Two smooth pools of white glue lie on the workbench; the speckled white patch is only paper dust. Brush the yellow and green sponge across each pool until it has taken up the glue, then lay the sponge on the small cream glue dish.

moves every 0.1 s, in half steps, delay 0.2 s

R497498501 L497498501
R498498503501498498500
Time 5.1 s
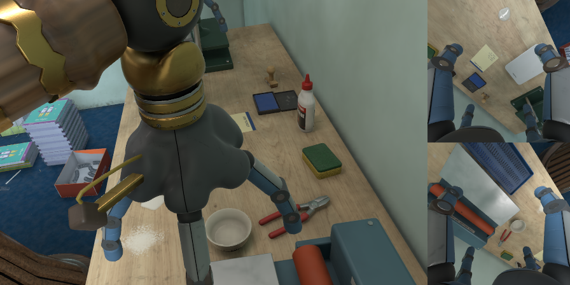C538 R485588310500600500491500600196t500390679i609500679m500609679r391500679e399529250 L467590479503600498402503479196t500610679i610500679m500390679r390500679e381536541

R499498509499494497500
R502500520500486496500t500501500i499500500m500499500r501500500
R504500531501478491500i499500500m500499500r501500500
R506500539502472489500t500502501i497500501m500497501r503500501
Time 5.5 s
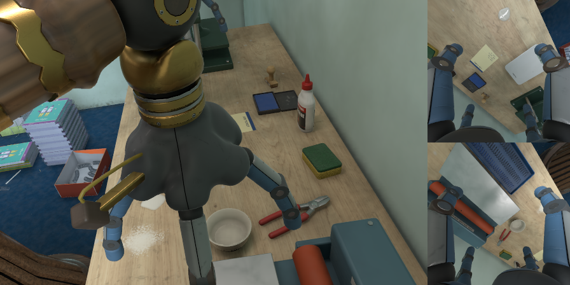C538 R485588313503600501483500599196t500391679i609500679m500609679r391500679e400530250 L467590479503600498402503479196t500610679i610500679m500390679r390500679e381535541

R506500546501468487500t500501500i500500499m500500499r500500499
R506502546500466486500t500502501i497500501m500497501r503500501e509504508
R506502546500466486500t500505501i492500502m500492502r508500502
R507500545500468486500t500501500i498500501m500498501r502500501
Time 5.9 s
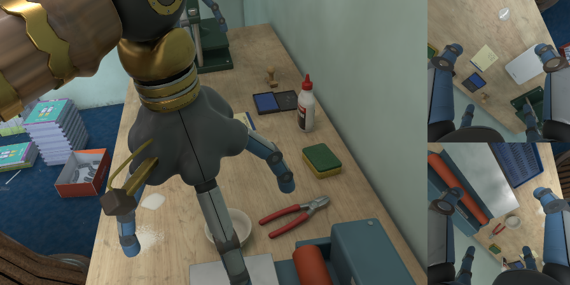C538 R488589323512599503459503591194t500393680i607500679m500607679r393500679e401531252 L467590479503600498402503479196t500610679i610500679m500390679r390500679e381536541

R507500545500468486500t500504501i493500502m500493502r507500502
R506502546500466486500t500499499i501500499m500501499r499500499
R506502546498466485500t500503501i495500501m500495501r505500501
R507504545495468485500t500499499i502500499m500502499r498500499e514502516
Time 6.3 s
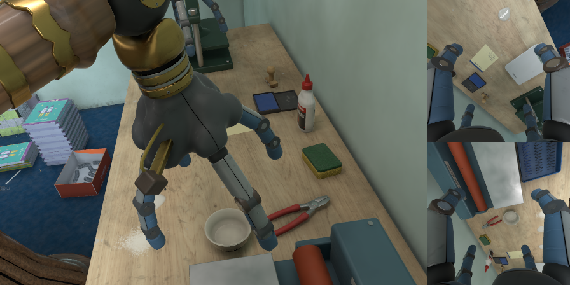C538 R490590332520598506440508579185t500396680i601500681m500601681r399500681e403533253 L467590479503600498402503479196t500610679i610500679m500390679r390500679e381536541

R509504546495468485500i504500498m500504498r496500498
R511504547494468484500i504500498m500504498r496500498
R512508545494470484500t500500499i503500499m500503499r497500499
R514506545495470482500i500500499m500500499r500500499
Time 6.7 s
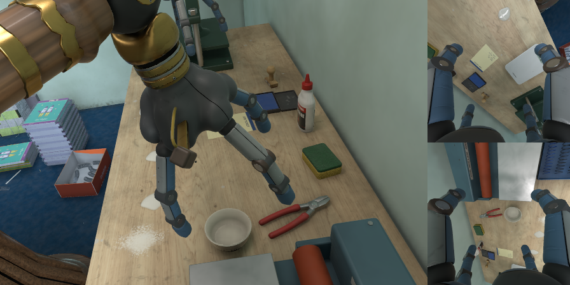C538 R493591344531595508422521559189t500396679i604500679m500604679r396500679e406533256 L467590479503600498402503479196t500610679i610500679m500390679r390500679e381535541

R516510546494468484500t500501500
R516510546492468483500t500501500i499500500m500499500r501500500
R518512547490470482500i499500500m500499500r501500500e522500526
R519514548490470482500t500501500
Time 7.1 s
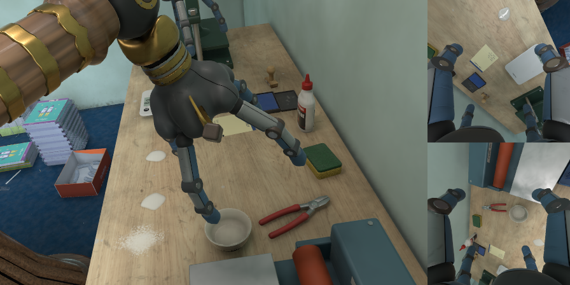C538 R498593354540591511413534537188t500397679i604500679m500604679r396500679e409535260 L467590479503600498402503479196t500610679i610500679m500390679r390500679e381535541

R522514547490470482500
R524514544489472484500t500502500i497500501m500497501r503500501
R526516545487472483500t500505501i491500502m500491502r509500502
R528520546487472483500t500501501i497500501m500497501r503500501
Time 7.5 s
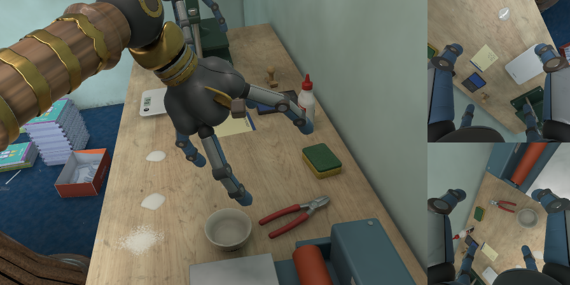C538 R503597364547587513412545516185t500398679i602500679m500602679r398500679e414535266 L467590479503600498402503479196t500610679i610500679m500390679r390500679e381535541

R529522547487472483500t500505501i492500501m500492501r508500501
R529522547486472481500t500499499i501500499m500501499r499500499
R532524546485474479500t500504501i495500501m500495501r505500501e523506538
R535526546484474480500t500499499i502500499m500502499r498500499
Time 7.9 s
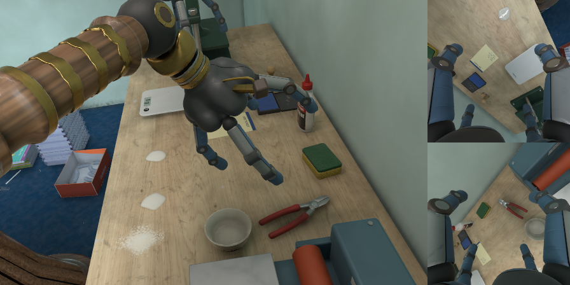C538 R510601375555582515418557491173t500402680i595500680m500595680r405500680e419536274 L467590479503600498402503479196t500610679i610500679m500390679r390500679e381535541

R535526546484474480500i503500499m500503499r497500499
R537528547484474480500
R539530546484476480500i502500499m500502499r498500499
R539530546481476481500
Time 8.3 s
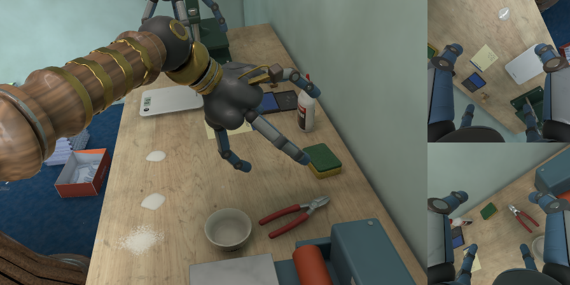C538 R520608387565574518434566464177t500401679i598500679m500598679r402500679e424537283 L467590479503600498402503479196t500610679i610500679m500390679r390500679e381535541

R539530546481476481500t500501500
R539530546482478479500
R539530546481478478500t500501500i499500500m500499500r501500500
R539530546480478480500t500503501i496500501m500496501r504500501
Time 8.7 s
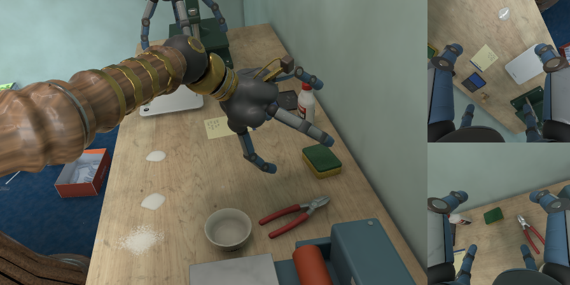C538 R530615398571567519452567444176t500402679i598500679m500598679r402500679e429540295 L467590479503600498402503479196t500610679i610500679m500390679r390500679e381535541

R540530545480480480500t500507501i491500502m500491502r509500502
R539528543480480480500t500501500i497500500m500497500r503500500
R534526540481482481500t500504500i493500501m500493501r507500501
R527520529485488486500t500497499i504500499m500504499r496500499
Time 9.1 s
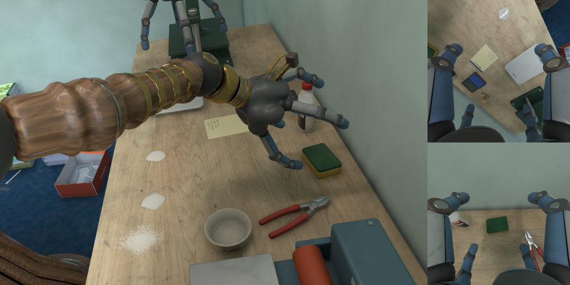C538 R539622409577560521472562427166t500406680i592500680m500592680r408500680e432543309 L467590479503600498402503479196t500610679i610500679m500390679r390500679e380535541

R517512518490492489500
R507504507
hold
R498498496500500500500
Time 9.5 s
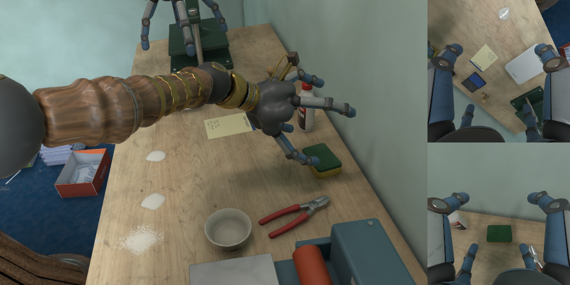C538 R543625413580556522480559421171t500404679i595500679m500595679r405500679e433545316 L467590479503600498402503479196t500610679i610500679m500390679r390500679e380535541

hold
hold
hold
hold
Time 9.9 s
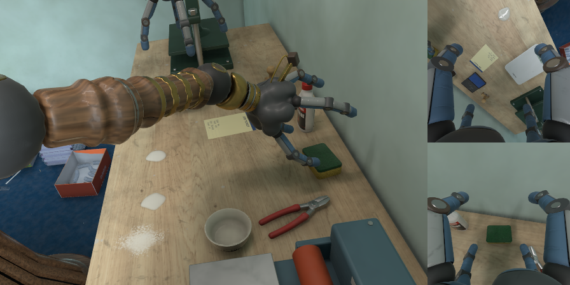C538 R543625413580556522480558421172t500404679i595500679m500595679r405500679e433545316 L467590479503600498402503479196t500610679i610500679m500390679r390500679e380535541

R496496495
hold
hold
hold
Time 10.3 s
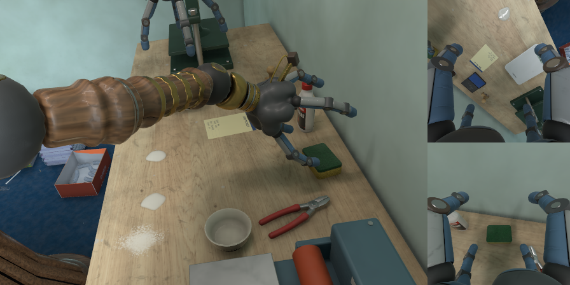C538 R542624413580556522480558421172t500404679i595500679m500595679r405500679e433545316 L467590479503600498402503479196t500610679i610500679m500390679r390500679e380535541

R504506500t500501500i499500500m500499500r501500500
R511518502t500503500i498500500m500498500r502500500
R517530503t500505501i497500501m500497501r503500501
R521538504t500510501i489500502m500489502r511500502
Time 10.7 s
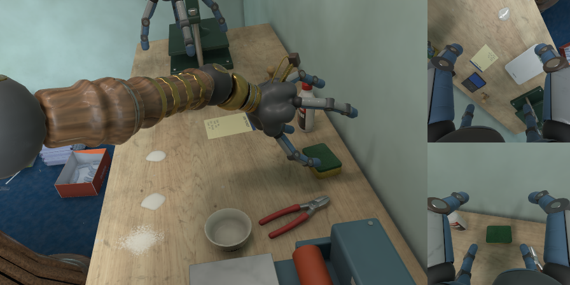C538 R544626413580556521480558421170t500405679i595500679m500595679r405500679e433547317 L467590479503600498402503479196t500610679i610500679m500390679r390500679e380535541

R524542503500500500500t500502500i497500500m500497500r503500500
R524542503t500506501i489500501m500489501r511500501
R524540503500498500500t500496499i503500498m500503498r497500498
R522538502t500501500i499500499m500499499r501500499
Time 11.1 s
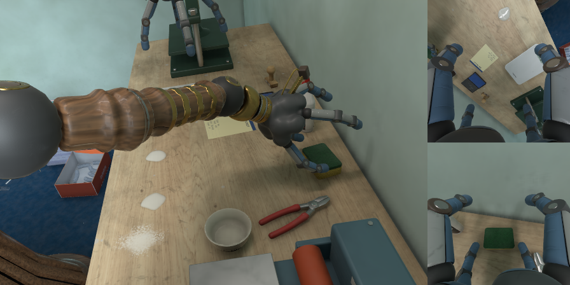C538 R551637415580557522480558421154t500413680i586500680m500586680r414500680e433553325 L467590479503600498402503479196t500610679i610500679m500390679r390500679e381535541

R514528500500500500500t500500499i502500499m500502499r498500499
R504516500t500508500i488500500m500488500r512500500
R498508499t500502500i499500500m500499500r501500500
R497504498t500504500i496500500m500496500r504500500
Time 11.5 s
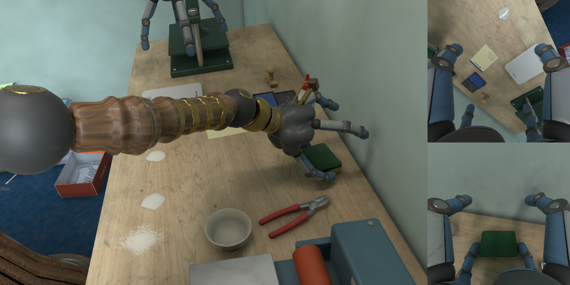C538 R554643415579557522480558421152t500414679i585500679m500585679r415500679e432558331 L467590479503600498402503479196t500610679i610500679m500390679r390500679e380535541

R495502497
R495502497i496500500m500496500r504500500
R495502497t500503500i496500500m500496500r504500500
Ri496500500m500496500r504500500
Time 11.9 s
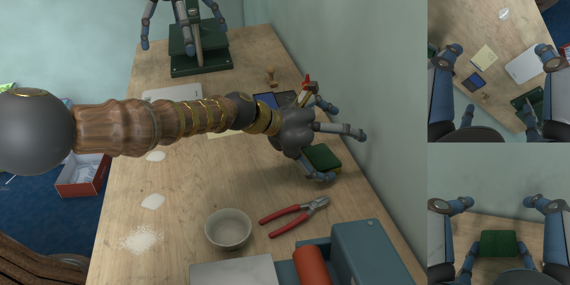C538 R554644415579557522480558421145t500417679i581500679m500581679r419500679e432558331 L467590479503600498402503479196t500610679i610500679m500390679r390500679e380535541

R495500497t500504500i496500500m500496500r504500500
R494502498t500503500i496500500m500496500r504500500
R494502498t500503500i496500500m500496500r504500500
R495500497t500505500i496500500m499496500r504501500
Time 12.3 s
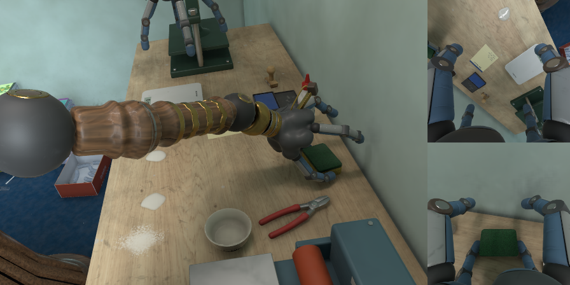C538 R553645415579557522480558421136t500422679i576500679m501577679r423499679e431559331 L467590479503600498402503479196t500610679i610500679m500390679r390500679e380535541

R495500497t500503500i496500500m499496500r504501500
R495502497t500503500i496500500m499496500r504501500
Rt500504500m499496500r505501500
Rt500502500i497500500r503501500
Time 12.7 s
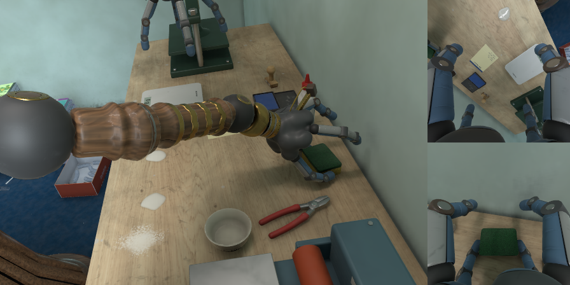C538 R553646415579557522480558421129t500426679i572500679m501574679r426499679e431559331 L467590479503600498402503479196t500610679i610500679m500390679r390500679e381535541

Rt500510499i485500498m499485498r515501498
Rt500502500i500500499m499498500r502501500
Rt500505499i494500499m499493499r507501499
Rt500497500i507500500m498502500r498502500
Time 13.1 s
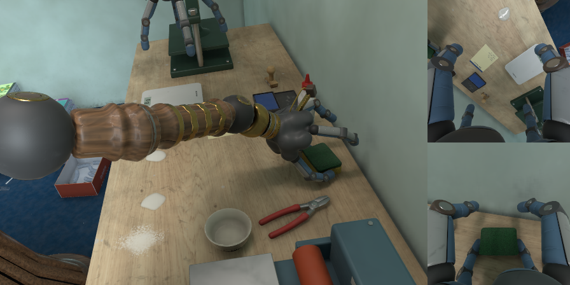C538 R553646415579557522480558421117t500433679i563500678m502569679r432498679e431560331 L467590479503600498402503479196t500610679i610500679m500390679r390500679e381535541

Ri505500501m497501500r499503500
R494488498
R488476500r500503500
R482456503500498500500i501500500m497498500
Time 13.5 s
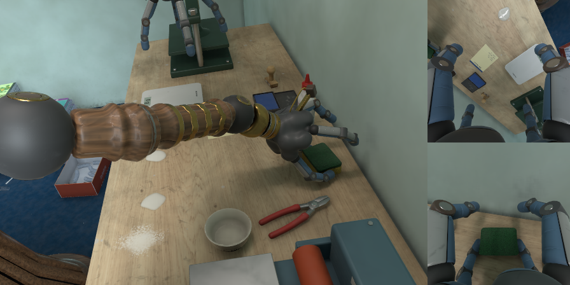C538 R552644415579557522480558421123t500430679i570500679m501573679r428499679e431559330 L467590479503600498402503479196t500610679i610500679m500390679r390500679e380535541

R472438506
R456434513501496503500m498497500r503502500
R441440519501494503500m498496500
R423458525498494503500r504502500
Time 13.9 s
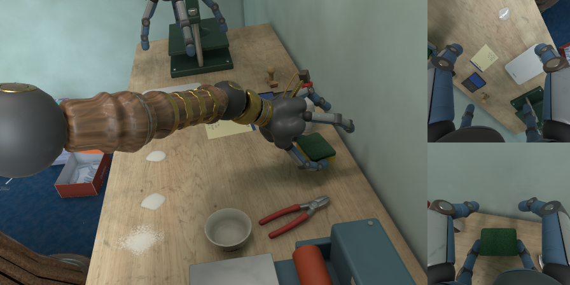C538 R546634417579557523481558421124t500430679i570500679m500573679r427500679e433551323 L467590479503600498402503479196t500610679i610500679m500390679r390500679e380535541

R410478530497492505500m498496500
R402490535498490506500m498496500r504502500
R399498536498492506500
R399500536497492505500m499496500r504502500
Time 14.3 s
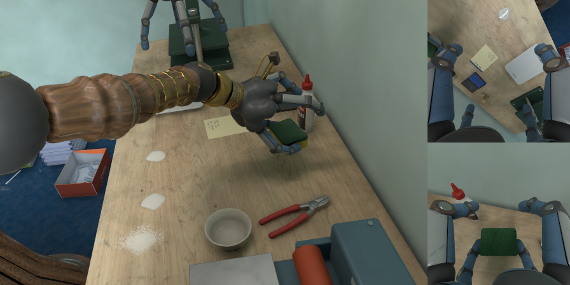C538 R525628425575560528485556419122t500430679i570500679m500572679r428500679e433545317 L467590479503600498402503479196t500610679i610500679m500390679r390500679e380535541

R398500535497490505500m499496500r504503500
R398500535498490506500r505503500
R398500535498490506500m498496499
R397502536500490504500r504502500
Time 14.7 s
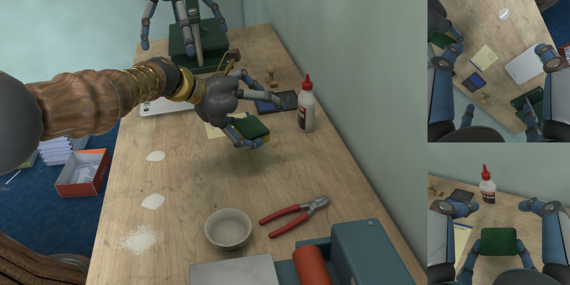C538 R502628433571563532488554417122t500430679i570500679m500571679r429500679e433544315 L467590479503600498402503479196t500610679i610500679m500390679r390500679e381535541

R399502536500490504500
R400506534497492505500
R403512533498492503500
R406522533501490503500
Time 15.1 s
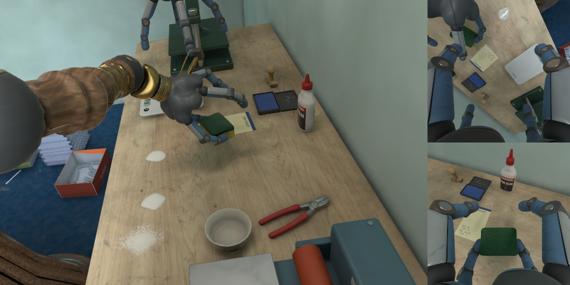C538 R480629441566566535493553416121t500430679i570500679m500570678r430500679e434544318 L467590479503600498402503479196t500610679i610500679m500390679r390500679e381535541

R411530529501492503500
R419536527499492502500r504501499
R427540525m497497500
R443534519500496500500
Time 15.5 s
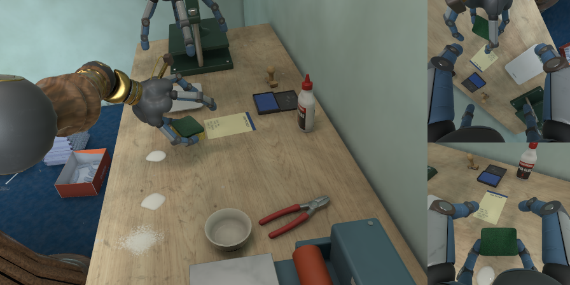C538 R461636448563567539497553415121t500430679i570500679m500570678r430500679e433551323 L467590479503600498402503479196t500610679i610500679m500390679r390500679e381535541

R462522511500496500500r503502500
R480510502r502502500
hold
R498498499m498497501
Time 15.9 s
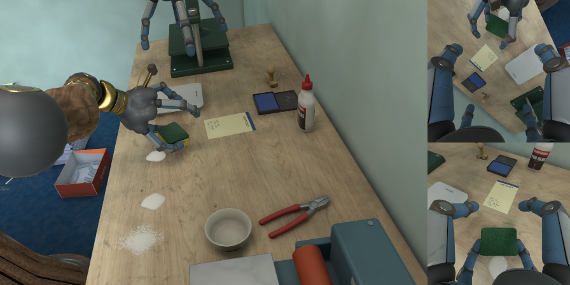C538 R454641450563567540499552415121t500430679i570500679m500570679r430500679e432556327 L467590479503600498402503479196t500610679i610500679m500390679r390500679e381535541

hold
hold
R499498497m498497500
R498502496r502503500
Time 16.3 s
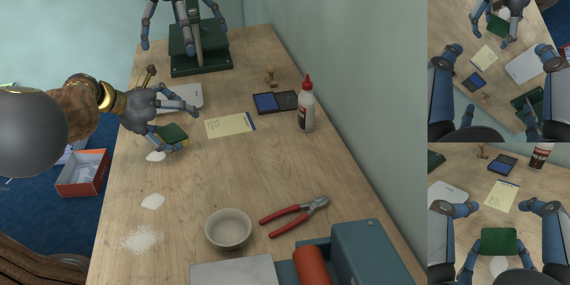C538 R454641450563567540499553415122t500430679i570500679m500571680r430500679e432556328 L467590479503600498402503479196t500610679i610500679m500390679r390500679e381535541

R494512494m498497499
R488522490
R479526484
R468524480
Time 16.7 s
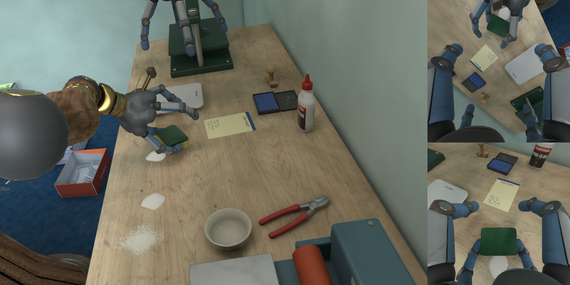C538 R453644449563567540499553415121t500430679i570500679m500570679r430500679e432557327 L467590479503600498402503479196t500610679i610500679m500390679r390500679e381535541

R459514474
R456502472r502502500
R454500468
R454498468
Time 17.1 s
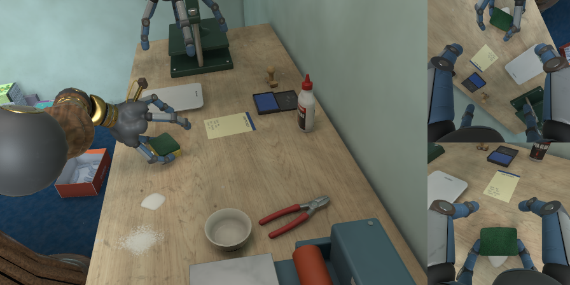C538 R445647444563567540499553415121t500430679i570500679m500570679r430500679e431561324 L467590479503600498402503479196t500610679i610500679m500390679r390500679e381535541

R455498469
R454500471
R453498470
R457492470
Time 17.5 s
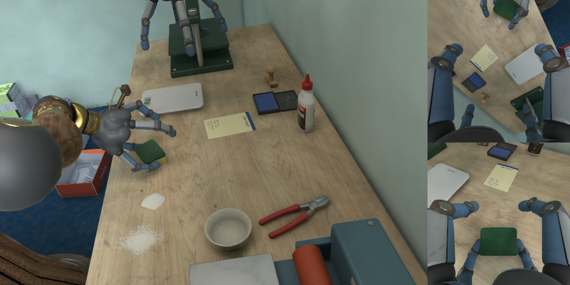C538 R436647438563567541499553415121t500430679i570500679m500570679r429500679e430563320 L467590479503600498402503479196t500610679i610500679m500390679r390500679e381535541

R466478471m498498500
R475468465500506500500e500496474
R485474441499516502500e494504465
R495486419498526503500e488510455
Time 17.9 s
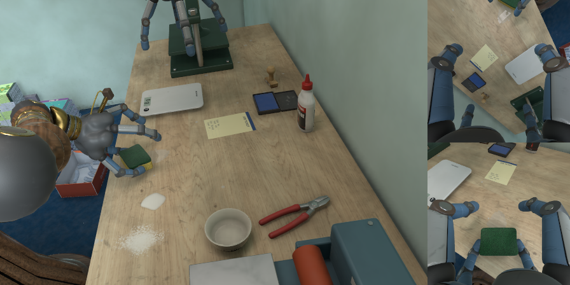C538 R428643431563567540498553415121t500430679i570500679m500570679r429500679e429563316 L467590479503600498402503479196t500610679i610500679m500390679r390500679e381535541

R500494403499532502500r503502500e484516447
R503498395500534500500e479520444
R503500395498534499500e477520443
R504504403499532497500
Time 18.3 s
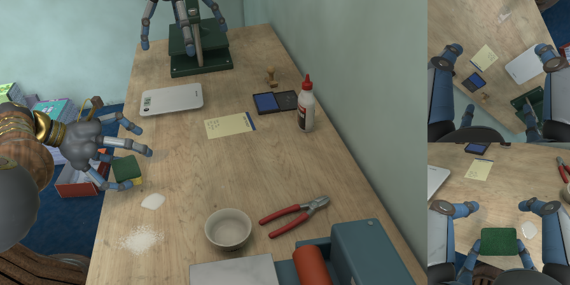C538 R428641407570568523476553418122t500430679i570500679m500571679r429500679e426566304 L467590479503600498402503479196t500610679i610500679m500390679r390500679e381536541

R509512425499526497500
R517520451499518497500
R528526478
R535526496
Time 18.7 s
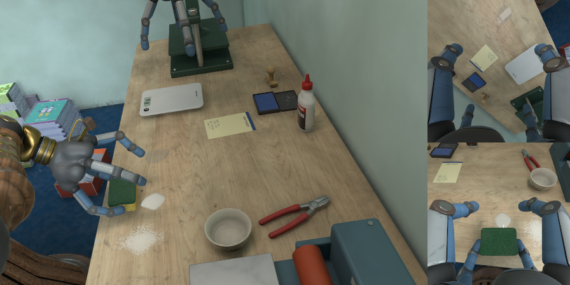C538 R431643394573567512464553423122t500430679i570500679m500571679r429500679e421569295 L467590479503600498402503479196t500610679i610500679m500390679r390500679e381536541

R544514505r504502500
R549502505
R551498506e503486495
R551498506
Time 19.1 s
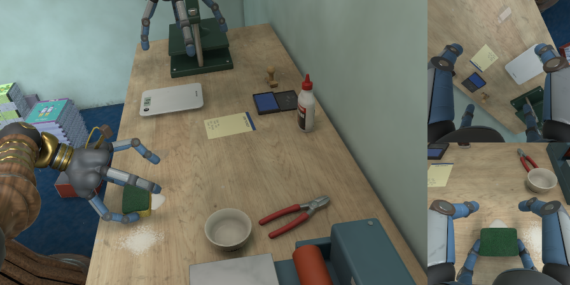C538 R442647394574567511463553423121t500430679i570500679m500571679r430500679e422567294 L467590479503600498402503479196t500610679i610500679m500390679r390500679e381536541

R550500503
R552498504
R552498504
R547494504
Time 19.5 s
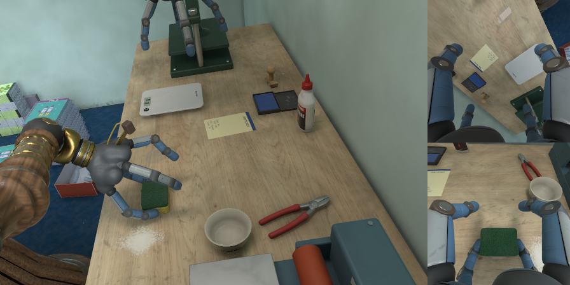C538 R454647396573567511463553423121t500430679i570500679m500571679r430500679e423564293 L467590479503600498402503479196t500610679i610500679m500390679r390500679e381536541

R540478500
R534460495r503502499
R531442492m497497499
R528436489e502460482
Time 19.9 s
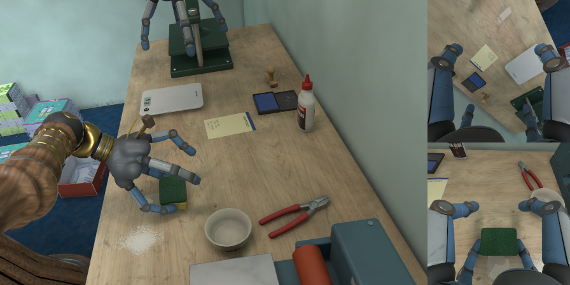C538 R463641396573567511463553423122t500430679i570500679m500571679r430500679e424558292 L467590479503600498402503479196t500610679i610500679m500390679r390500679e381536541

R521448490
R511468493m498497500r502502500
R505486496
R499496497
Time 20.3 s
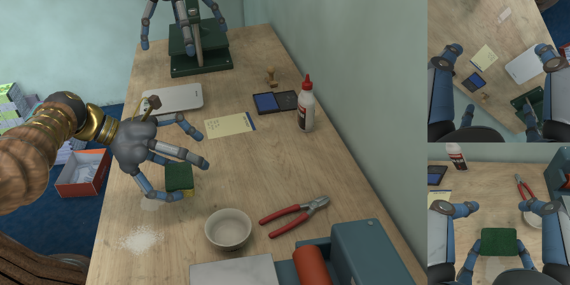C538 R467632395573567511463553423122t500430679i570500679m500571678r430500678e425550289 L467590479503600498402503479196t500610679i610500679m500390679r390500679e381536541

hold
hold
R505498489498502499500
R515498476499502497500
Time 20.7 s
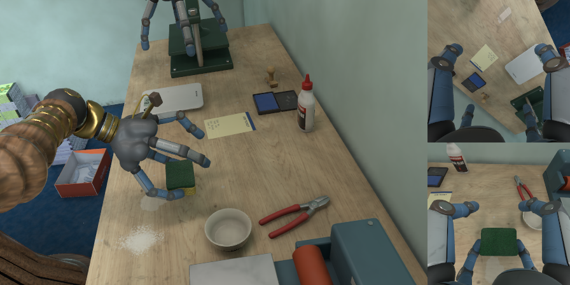C538 R467632394573567511463553423122t500430679i570500679m500571679r429500679e425550289 L467590479503600498402503479196t500610679i610500679m500390679r390500679e381536541

R532496457501504498500
R549494438502504497500m499496501
R559494426500506496500r503502501
R560494420500506496500
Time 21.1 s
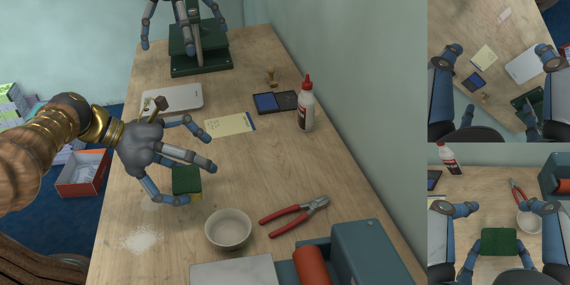C538 R476631384575565509462554425122t500430679i570500679m500571679r429500679e422547282 L467590479503600498402503479196t500610679i610500679m500390679r390500679e381536541

R562494421500506496500
R559498426500506496500
R541508446500504496500m498497499
R525520464r504502499
